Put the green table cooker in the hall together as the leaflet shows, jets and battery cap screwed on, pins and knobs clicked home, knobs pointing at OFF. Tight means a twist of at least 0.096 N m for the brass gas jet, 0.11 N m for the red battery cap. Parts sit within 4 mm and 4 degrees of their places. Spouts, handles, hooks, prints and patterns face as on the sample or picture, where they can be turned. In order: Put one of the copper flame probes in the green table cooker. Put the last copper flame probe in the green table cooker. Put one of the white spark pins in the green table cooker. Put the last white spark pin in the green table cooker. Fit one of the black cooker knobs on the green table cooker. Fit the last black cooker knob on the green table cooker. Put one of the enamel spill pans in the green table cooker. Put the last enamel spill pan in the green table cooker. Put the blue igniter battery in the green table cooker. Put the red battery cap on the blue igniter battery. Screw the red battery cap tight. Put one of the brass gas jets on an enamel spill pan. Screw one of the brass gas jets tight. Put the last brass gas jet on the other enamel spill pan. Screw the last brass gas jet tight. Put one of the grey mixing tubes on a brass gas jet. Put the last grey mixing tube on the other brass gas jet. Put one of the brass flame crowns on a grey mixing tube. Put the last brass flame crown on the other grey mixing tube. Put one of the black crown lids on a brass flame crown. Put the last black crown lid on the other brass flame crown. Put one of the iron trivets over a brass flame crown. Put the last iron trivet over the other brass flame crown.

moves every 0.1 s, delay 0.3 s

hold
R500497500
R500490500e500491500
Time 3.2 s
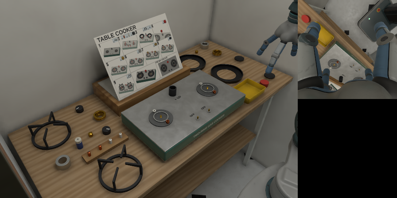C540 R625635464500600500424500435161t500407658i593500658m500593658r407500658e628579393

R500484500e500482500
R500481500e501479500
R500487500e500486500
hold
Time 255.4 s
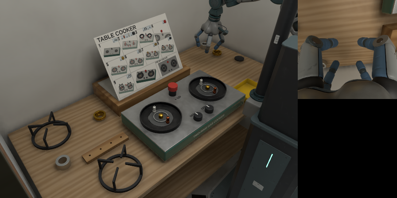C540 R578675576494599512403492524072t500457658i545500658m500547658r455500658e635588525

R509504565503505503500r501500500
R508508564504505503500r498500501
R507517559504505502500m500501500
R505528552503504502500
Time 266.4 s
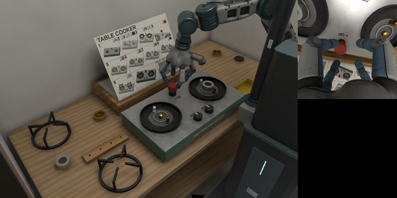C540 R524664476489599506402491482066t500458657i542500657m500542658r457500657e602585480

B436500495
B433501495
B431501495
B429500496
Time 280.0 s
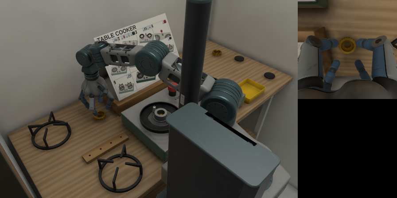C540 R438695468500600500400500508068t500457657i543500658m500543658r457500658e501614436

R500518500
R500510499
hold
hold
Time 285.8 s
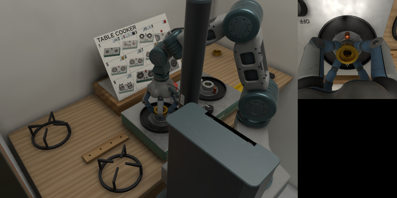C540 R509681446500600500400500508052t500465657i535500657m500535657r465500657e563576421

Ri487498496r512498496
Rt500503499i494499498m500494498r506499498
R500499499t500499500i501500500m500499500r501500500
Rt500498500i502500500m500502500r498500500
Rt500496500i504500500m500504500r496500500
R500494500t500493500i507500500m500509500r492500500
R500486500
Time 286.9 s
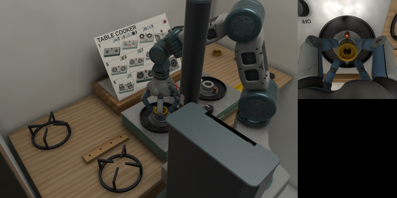C540 R508677446500600500400500508068t500457657i543500657m500544658r457500657e565576420

R500498500
hold
hold
hold
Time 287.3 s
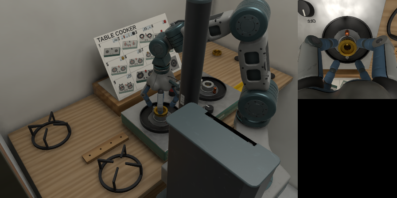C540 R509672446500600500400500508070t500456657i544500657m500545658r456500657e567574419

B504500500
B511500499
B520500499
B528500499
B536500500
B542500500
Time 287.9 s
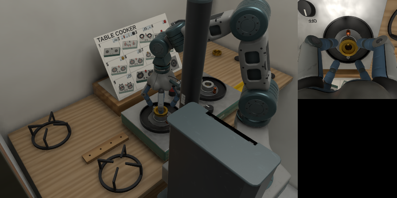C540 R510672447500600500400500508070t500456657i544500657m500545658r456500657e569574420

B549500499
B555500499
B560500499
B563500499
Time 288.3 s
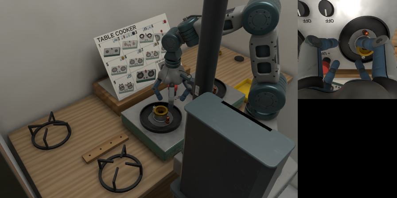C540 R521672457500600500400500508070t500456657i544500657m500545658r456500657e580574430

B566500499
B569500499
B571500498
B571500498
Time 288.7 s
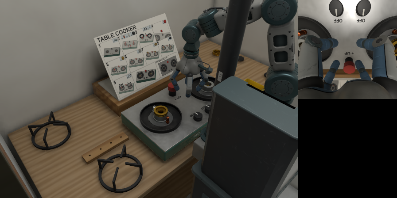C540 R541672474500600500400500509070t500456657i544500657m500545658r456500657e600574447

R500500500 B570500499
B568500499
B565500499
B562500499
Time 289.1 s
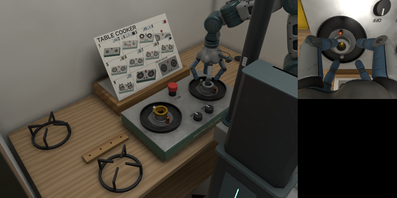C540 R565672494500600500400500509070t500456657i544500657m500545658r456500657e623574467

B558500499
B552500499
B546500499
B539500499
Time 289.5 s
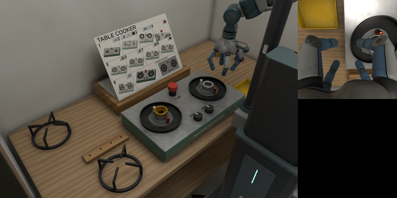C540 R587672513500600500400500509070t500456657i544500657m500545658r456500657e645574485

B532500500
B525500500
B517500500
B508500500
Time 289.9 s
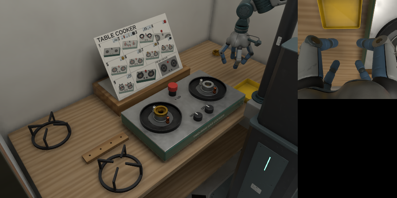C540 R603672527500600500400500510070t500456657i544500657m500545658r456500657e661574498

hold
hold
hold
hold
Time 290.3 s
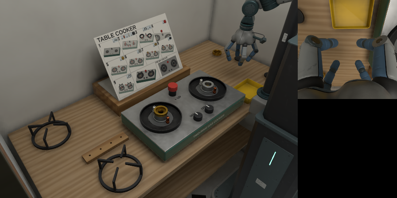C540 R609672532500600500400500510070t500456657i544500657m500545658r456500657e667574504

hold
R500500501
R499503510
R498506521
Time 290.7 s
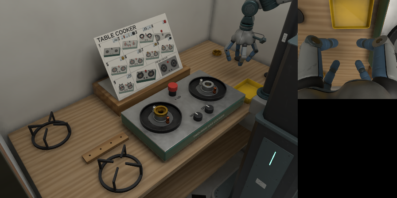C540 R609672531500600500400500510070t500456657i544500657m500545658r456500657e667574503

R497509536
R496512547
R496514554
R495515557
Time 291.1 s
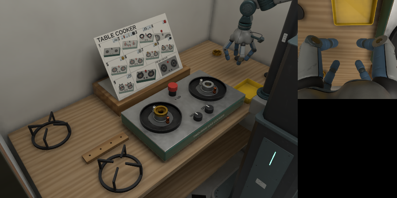C540 R608674537500600500400500510070t500456657i544500657m500545658r456500657e665575505

R495515558
R495516558
R496516558
R495515558
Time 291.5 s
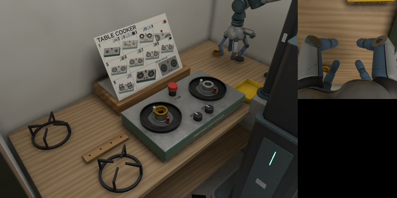C540 R607679557500600499400500510070t500456657i544500657m500545658r456500657e657581517

R495515558
R494515557
R495515555
R495513551
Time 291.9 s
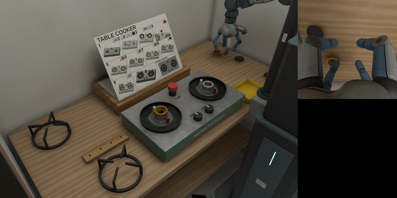C540 R605686584500600499400500510070t500456657i544500657m500545658r456500657e649592532

R496510540
R497507527
R498503513
R499501504
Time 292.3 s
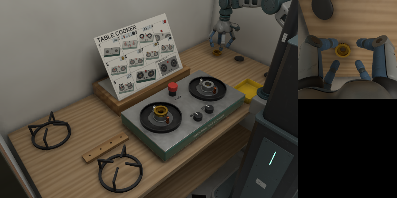C540 R604691604500600499400500510070t500456657i544500657m500545658r456500657e642607546

hold
hold
hold
R500507500
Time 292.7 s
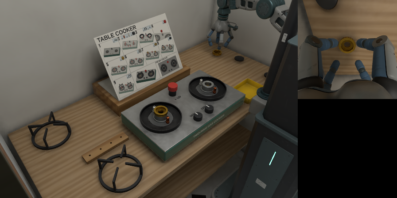C540 R603693611500600500400500510070t500456657i544500657m500545658r456500657e639615550

R500516500
R501524500
R501526501
R500524500
R500518500
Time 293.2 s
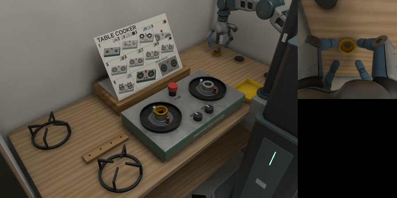C540 R603696611500600500400500510070t500456657i544500657m500545658r456500657e639616550

R500510500
hold
hold
hold
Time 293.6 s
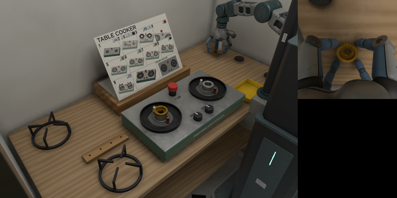C540 R603706611500600500400500510070t500456657i544500657m500545658r456500657e638620551

Rt500511501i489500501m500488500r511500501
hold
Rt500501500i499500500m500497499r501500500
Rt500503499i494500498m500493498r506500498
Rt500507497i489500496m500488496r511500496
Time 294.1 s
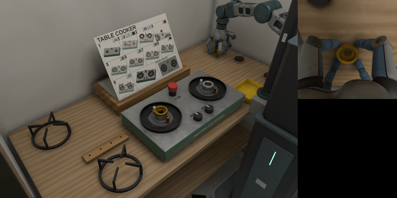C540 R603707611500600500400500510060t500461658i540500658m500540658r460500658e638621551

Rt500511497i484500495m500484495r516500495
Rt500509497
Rr513500496
R500499500
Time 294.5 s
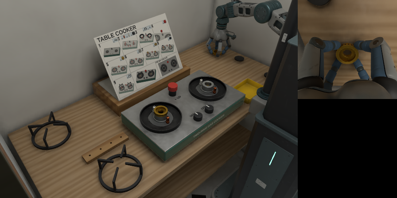C540 R603707611500600500400500510052t500464657i536500657m500535657r465500657e638621551

R500498500
R499494496
R497487490
R493482476
R487480460
R484479447
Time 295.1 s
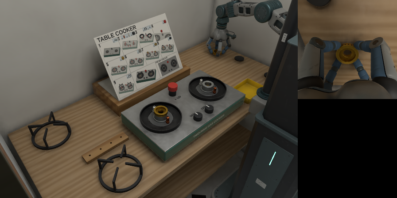C540 R603706610500600500400500510051t500465657i535500657m500535657r465500657e638620551

R482479442
R482480441
R482480441
R482479441
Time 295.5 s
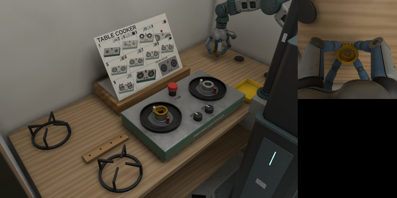C540 R597698593500600501400500510051t500465657i535500657m500535657r465500657e639606543

R482479440
R481480440
R481480441
R481479441499499500500
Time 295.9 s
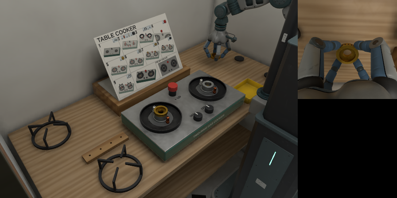C540 R590690572500600501400500510051t500465657i535500657m500535657r465500657e640594529

R481479441e501489474
R481480441
R482480441
R482480441
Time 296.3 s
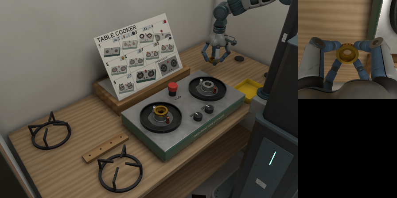C540 R582681544500600501400500509051t500465657i535500657m500535657r465500657e640585516

R482480441
R482480443
R482481445
R485483453
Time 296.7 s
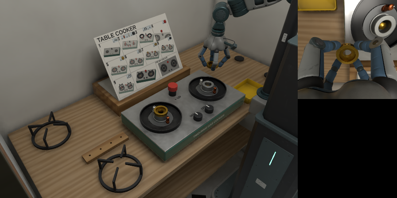C540 R575674523500600501400500509051t500465657i535500657m500535657r465500657e640581505

R489487464
R494492479
R497497491500499500500
hold
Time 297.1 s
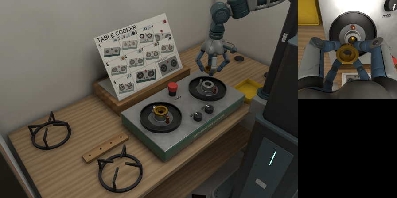C540 R567666500500600501400500509051t500465657i535500657m500535657r465500657e636579497

hold
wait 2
R501508500
R501518500
R500527500
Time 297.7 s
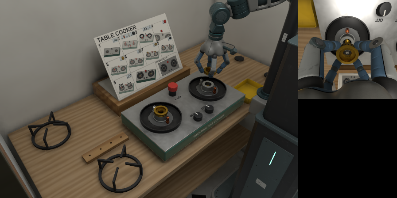C540 R566665495500600501400500508051t500465657i535500657m500535657r465500657e635579495

R500529501
R501525500
R501518500
R500512500
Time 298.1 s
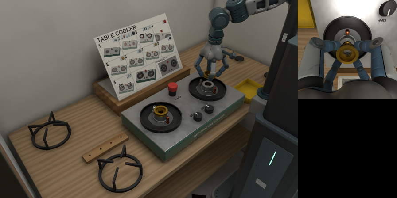C540 R566671495500600501400500508051t500465657i535500657m500535657r465500657e633580495

R500509500
R500505500
hold
hold
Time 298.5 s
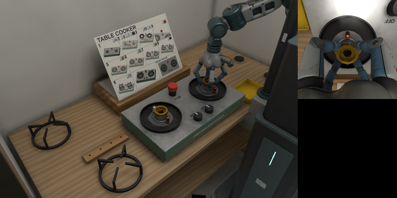C540 R566679495500600500400500508051t500465657i535500657m500535657r465500657e630583496

Rt500504499i493500498m500493498r507500498
R501499500t500499500i499500500m500500501r499500500
Rt500498500i502500500m500502500r498500500
R500497500t500496500i504500500m500504500r496500500
R500488500t500493500i508500500m500508499r493500500
R503478501r493500500
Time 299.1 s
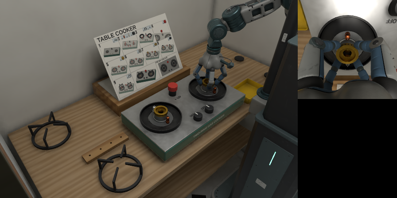C540 R566681495500600500400500508053t500464657i536500657m500536657r464500657e630583496

R519475510m500505500r495500500
R537479520
R551487527
R555493529
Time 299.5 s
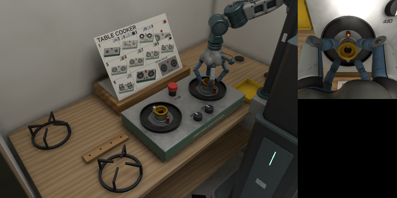C540 R567675496500600501400500508067t500457657i543500657m500543657r457500657e632581496

R557497530
R557499531
R557500531
R557500531
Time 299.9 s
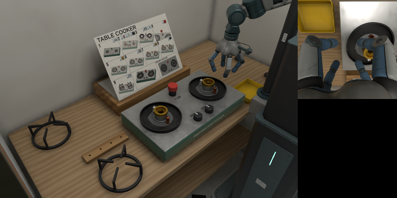C540 R588670507499600501400499508069t500456657i544500657m500544657r456500657e651576499

R557500531
R557500530
R557500530
R557500530
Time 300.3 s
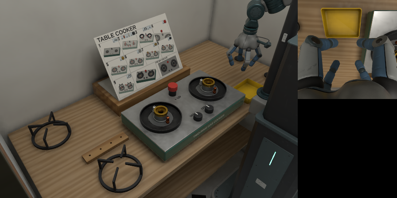C540 R612670519499600500400499508069t500456657i544500657m500544657r456500657e671573499

R556502531
R555507530
R553516529
R550526527
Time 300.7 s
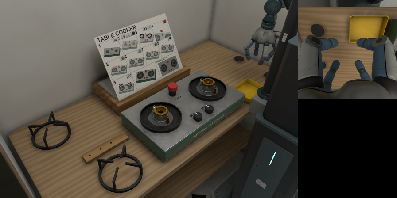C540 R632670530499600500400499508069t500456657i544500657m500544657r456500657e687571495

R540537522
R528544515
R515540508
R506530503
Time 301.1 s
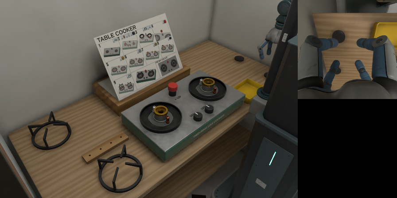C540 R657678543499600500400499508069t500456657i544500657m500544657r456500657e693572495

R501516500
hold
R499500500500500500500
hold
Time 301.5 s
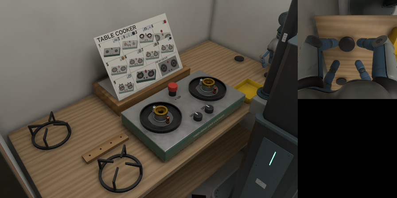C540 R663693546500600500400500508069t500456657i544500657m500544657r456500657e689575504

hold
hold
R501507500
R501516501
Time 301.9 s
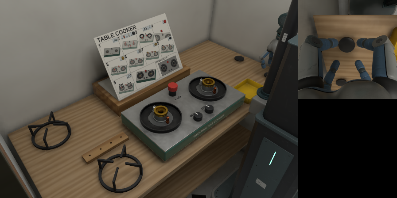C540 R663694546500600500400500508069t500456657i544500657m500544657r456500657e689575505

R501524501
R501527501
R501524500
R501518500
